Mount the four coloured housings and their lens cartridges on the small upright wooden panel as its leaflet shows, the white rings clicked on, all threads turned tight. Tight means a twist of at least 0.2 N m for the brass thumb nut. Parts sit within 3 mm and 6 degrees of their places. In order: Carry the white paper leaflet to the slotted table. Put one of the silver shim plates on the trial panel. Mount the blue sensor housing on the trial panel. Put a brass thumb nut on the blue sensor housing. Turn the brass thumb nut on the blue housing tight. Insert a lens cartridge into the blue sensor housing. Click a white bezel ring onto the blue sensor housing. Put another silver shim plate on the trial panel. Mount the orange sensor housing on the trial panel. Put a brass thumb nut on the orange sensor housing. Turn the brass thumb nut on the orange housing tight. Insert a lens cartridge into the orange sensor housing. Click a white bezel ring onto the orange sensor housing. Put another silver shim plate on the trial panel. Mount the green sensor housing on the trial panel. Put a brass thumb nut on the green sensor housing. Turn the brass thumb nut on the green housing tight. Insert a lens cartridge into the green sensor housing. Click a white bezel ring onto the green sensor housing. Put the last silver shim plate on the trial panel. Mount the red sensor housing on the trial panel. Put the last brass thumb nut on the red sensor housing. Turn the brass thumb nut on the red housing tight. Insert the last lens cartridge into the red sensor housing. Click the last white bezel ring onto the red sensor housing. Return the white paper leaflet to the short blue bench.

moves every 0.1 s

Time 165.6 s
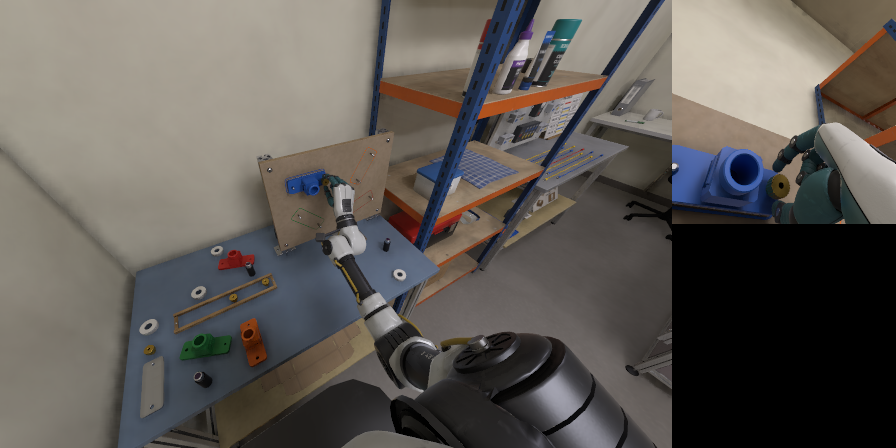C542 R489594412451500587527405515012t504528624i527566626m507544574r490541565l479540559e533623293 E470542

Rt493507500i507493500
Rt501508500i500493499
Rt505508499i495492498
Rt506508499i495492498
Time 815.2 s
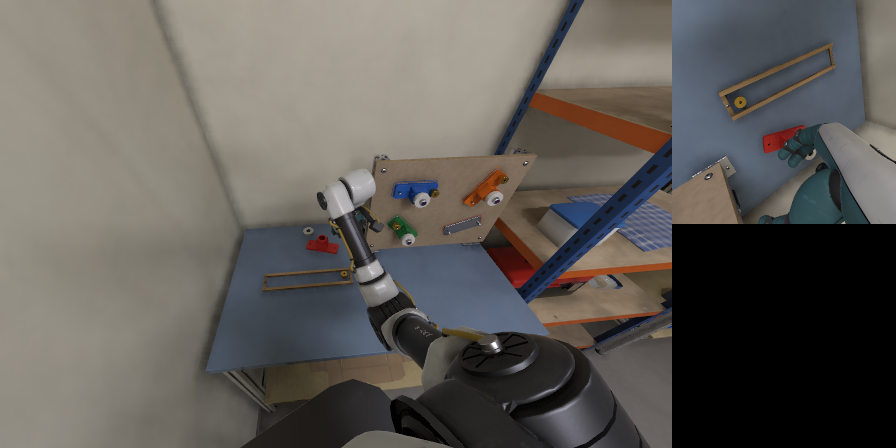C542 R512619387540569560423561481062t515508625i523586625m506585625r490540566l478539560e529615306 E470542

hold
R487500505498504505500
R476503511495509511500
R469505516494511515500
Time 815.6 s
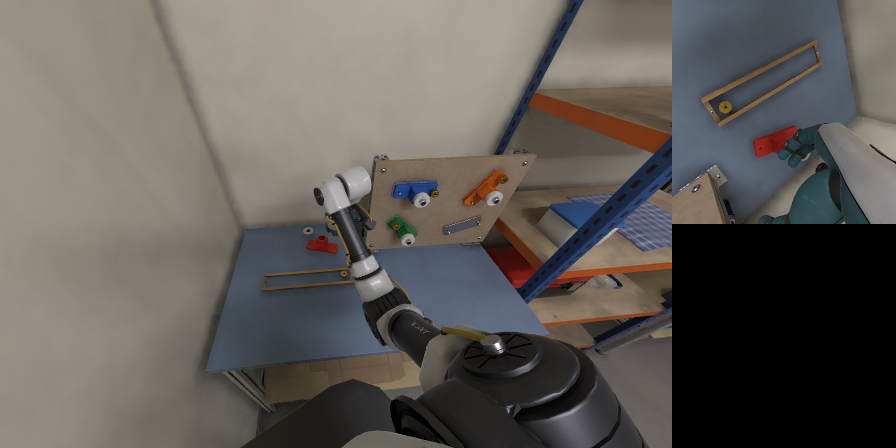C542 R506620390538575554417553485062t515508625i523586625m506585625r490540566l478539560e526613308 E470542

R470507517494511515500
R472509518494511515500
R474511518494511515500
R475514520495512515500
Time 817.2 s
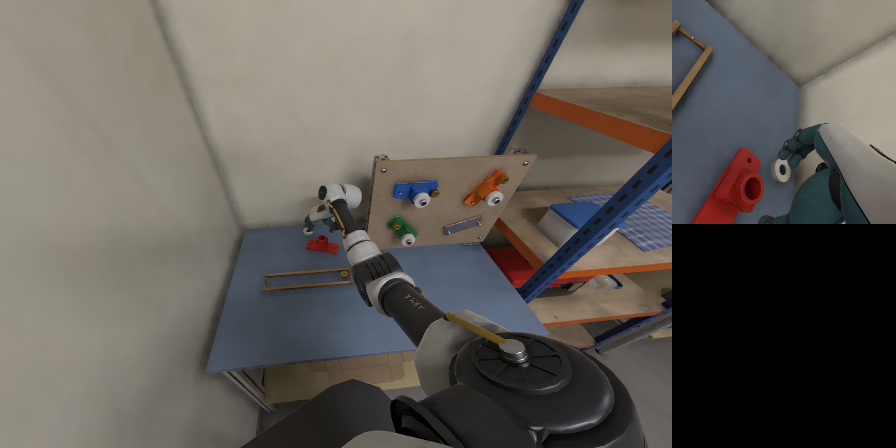C542 R483647413505597524402500520062t515508625i523586625m506585625r490540566l478539560e520598322 E470542

R499517498
R499534498
R499543497
R500536499
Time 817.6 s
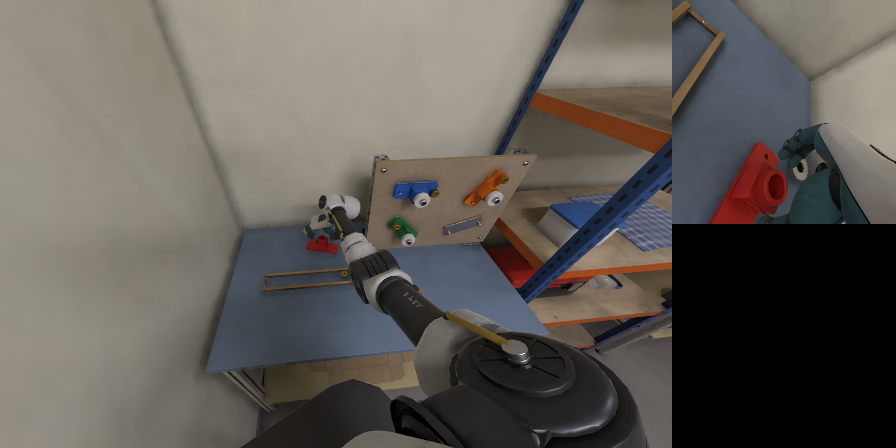C542 R483660413505597523402500520062t515508625i523586625m506585625r490540566l478539560e519597322 E470542

R500525499
R500514498
R500505497
hold
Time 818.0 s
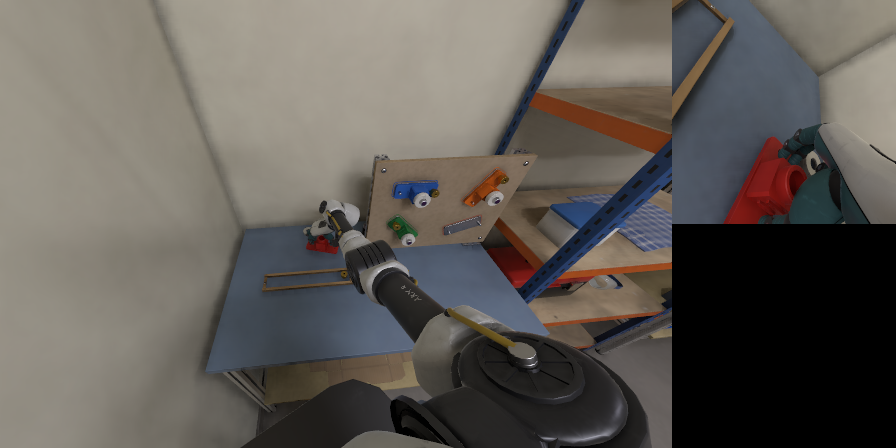C542 R483666413505597524402500520062t515508625i523586625m506585625r490540566l478539560e516592325 E470542

hold
hold
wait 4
R500497497
hold
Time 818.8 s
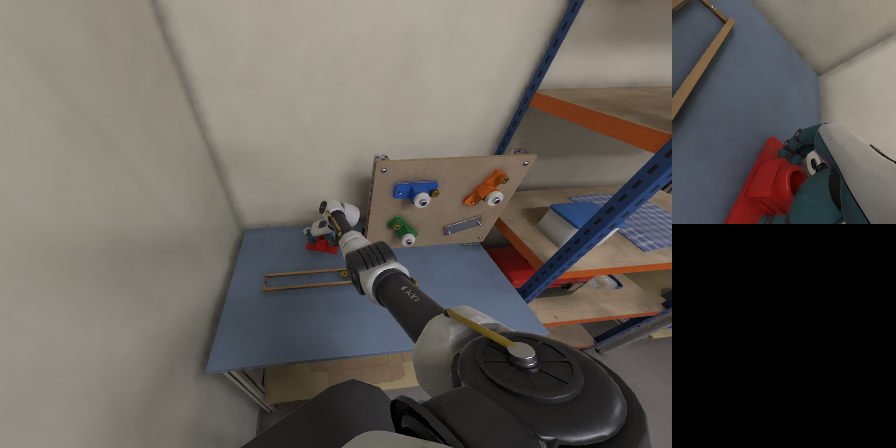C542 R483666412505597524402500520062t515508625i523586625m506585625r490540566l478539560e517592325 E470542

hold
hold
Rt500505500i500495500m500495500
hold
Ri500495500m500495500
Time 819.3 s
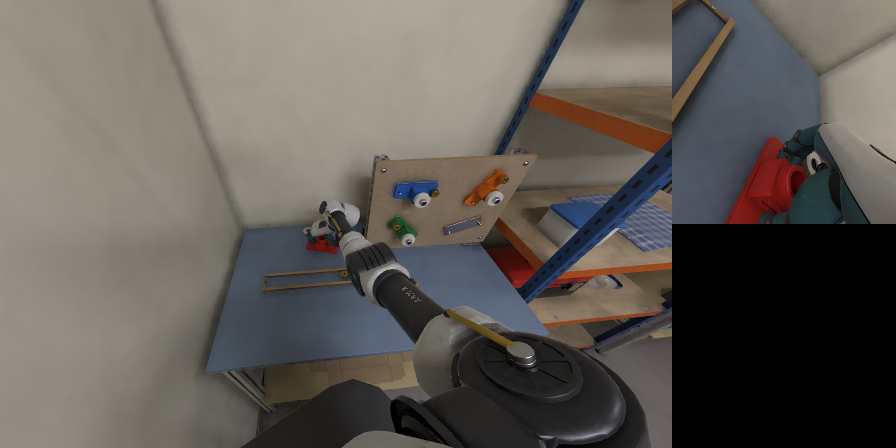C542 R483666412505597524402500520054t515512625i523581625m506581625r490540566l478539560e517593324 E470542

Rt500504500i500495500m500495500
Rt500504500i500495500m500495500
Rt500504500i500495500m500495500
Rt500504500i500495500m500495500
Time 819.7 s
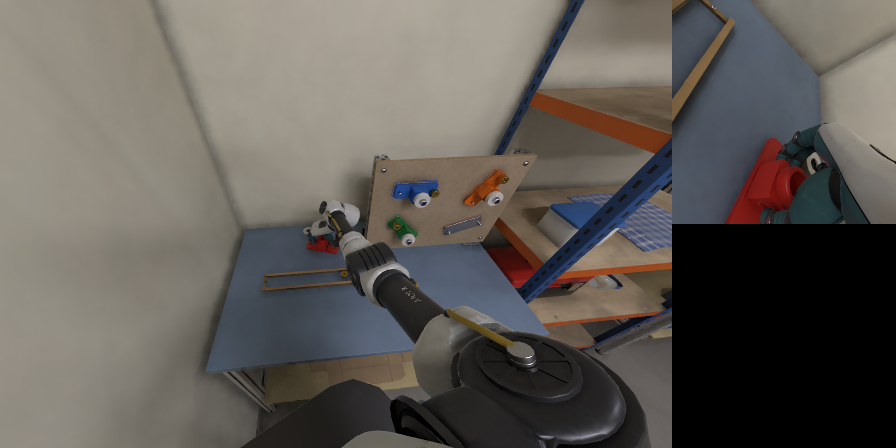C542 R483666412505597524402500520045t515515625i523576626m506575626r490540566l478539560e517593324 E470542

Rt500505499i500498499m500498499
Rt501519497i500492499m500492498r500500497l501500498
Rt502531492i499486497m500487495
Rt503533491i498483497m500484495r500500497l501500497
Rt503534490i498481496m499482494r500500497
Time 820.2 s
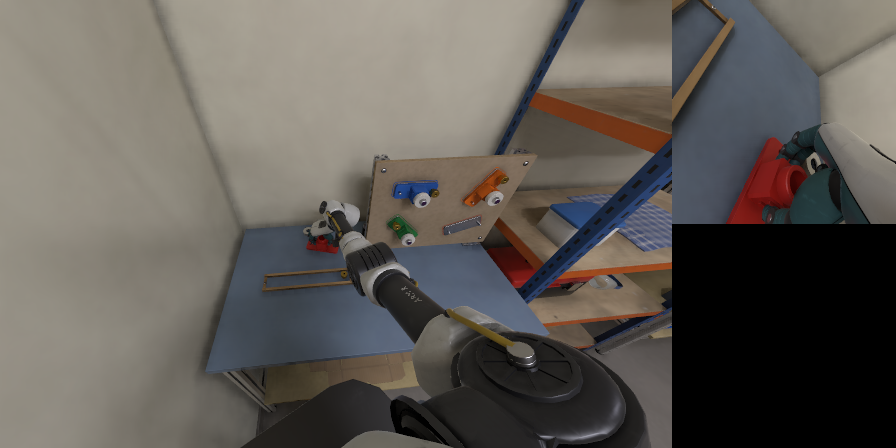C542 R483666413505597524402500520041t515519624i523576625m506575625r490540563l479539557e517593324 E470542

Rt503533490m499482494l501500497
Rr500500497
Rr500500497l500500498
Rl500500498
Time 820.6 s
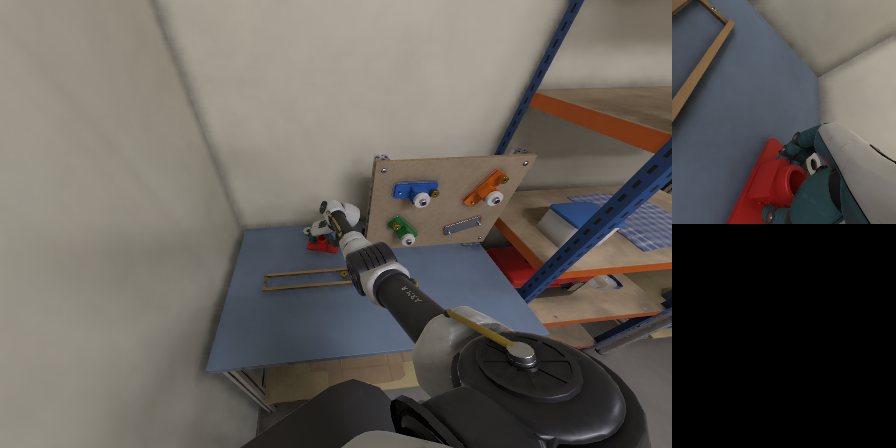C542 R483666413504597524402500520040t515519624i523575625m506574625r491540560l479539554e517593325 E470542

R500491499r499501497l500500498
R500477498
R500471495503500500500
R500475489507499503500r500501499l500501499
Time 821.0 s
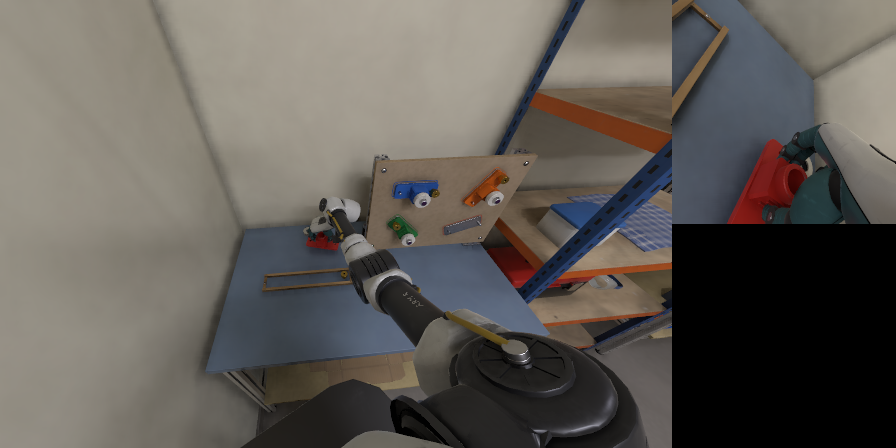C542 R483659412504597525402499520040t515519624i523574625m506574625r490541557l479539552e519598321 E470542

R500483480510498506500
R500486471511497508500
R500486462510496510500r500501499l500501499
R503484454508496512500
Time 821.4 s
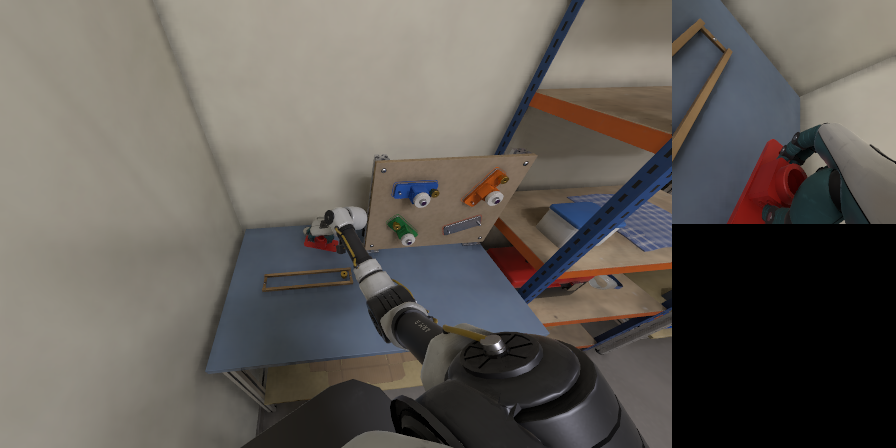C542 R483654403494592538402488516040t515519624i523574625m506574625r490542557l478540551e531614307 E470542

R507482448505497514500
R511480445501497515500
R515479446498497515500
R521477450495497514500
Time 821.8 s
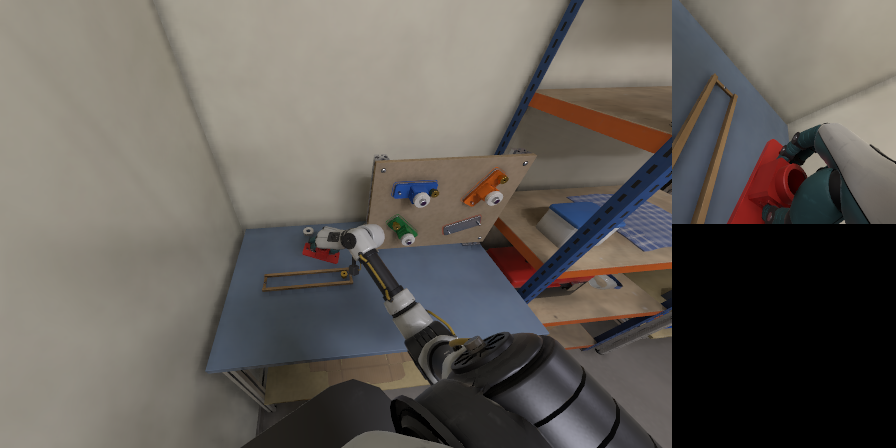C542 R487647383476588541406469511040t515519624i523574625m506574625r490542556l478541551e552622291 E470542

R528477457492499514500
R535475470489503514500
R533478482489505512500
R520486493
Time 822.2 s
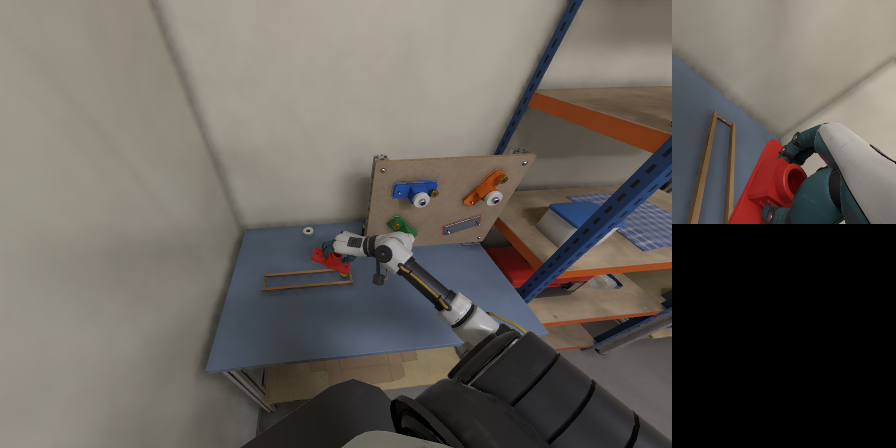C542 R498638370462587531413455518040t515519624i523574625m506574625r490542556l478541551e582609287 E470542

R506494498497501502500
hold
hold
hold
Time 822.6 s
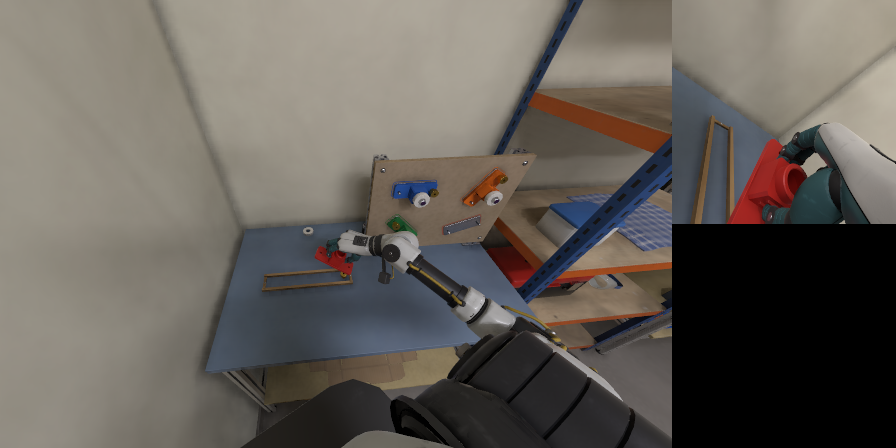C542 R499637370460587529414454520040t515519624i523574625m506574625r490542556l478541551e585606287 E470542

hold
R500499500
R500499501
R499499501
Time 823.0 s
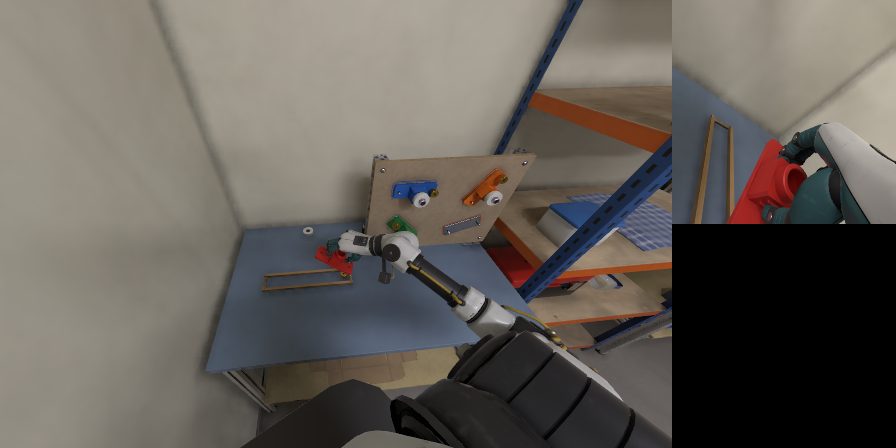C542 R500637370460587529414454520040t515519624i523574625m506574625r490542556l478541551e585606287 E470542

hold
hold
hold
B500500498
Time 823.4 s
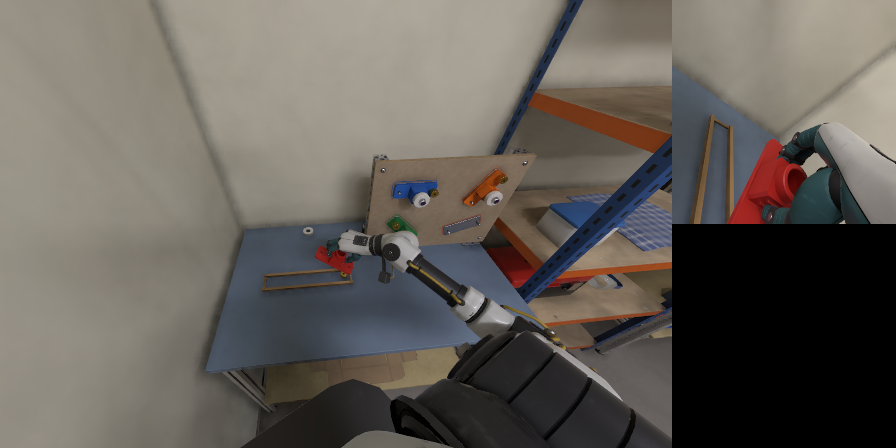C542 R500637370460587529414454520040t515519624i523574625m506574625r490542556l478541551e585606287 E470542

B499499489
B497496474
B494494458
B492492445
